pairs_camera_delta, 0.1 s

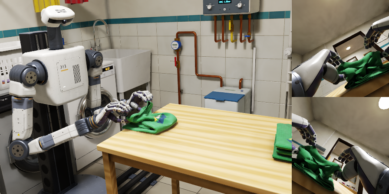R -79 77 1337, 95 22 -23, 13 -93 -33, 38, tips 15 20 124, 21 73 125, 4 73 125, -12 73 122, -27 76 110. L 0 39 1449, 63 37 -68, -6 90 43, 38, tips 15 -20 124, 21 -73 125, 4 -73 125, -13 -74 122, -27 -76 109. Base. Camera 1314, -7 -96 -28

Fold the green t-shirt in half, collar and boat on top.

R: position x=-7 y=-1 z=+2 rotation rx=+0.3 ry=-0.1 rz=+0.3 thumb thumb_x=+0 thumb_y=+0 thumb_z=+0 index index_x=+0 index_y=+0 index_z=+0 middle middle_x=+0 middle_y=+1 middle_z=+0 ring ring_x=+0 ring_y=+0 ring_z=+0 little little_x=+0 little_y=+0 little_z=+0 | L: position x=-4 y=-1 z=+5 rotation rx=+0.3 ry=-0.6 rz=+0.2 grip=-1 thumb thumb_x=+0 thumb_y=+0 thumb_z=+0 index index_x=+0 index_y=+0 index_z=+0 middle middle_x=+0 middle_y=+0 middle_z=+0 ring ring_x=+0 ring_y=+1 ring_z=+0 little little_x=-1 little_y=+0 little_z=+0 | base forward=+0 left=+0 turn_left=+0.0
